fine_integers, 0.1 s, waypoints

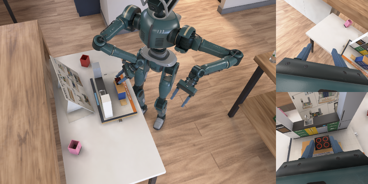R 381 -107 147, 59 -49 -64, -63 -77 1, 51. L 442 364 305, 75 -15 -65, -19 -98 1, 68. Base. Camera 1227 547 1411, -52 -30 -80, -52 85 2
38087,-10685,14742,24547,-8721,11460,5071,44208,36386,30537,27589,-2552,12771,6808,0,0,0

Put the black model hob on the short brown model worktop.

37999,-10711,13355,24537,-8713,11463,4114,44160,36426,30493,27560,-2711,12842,6808,14,21,-9
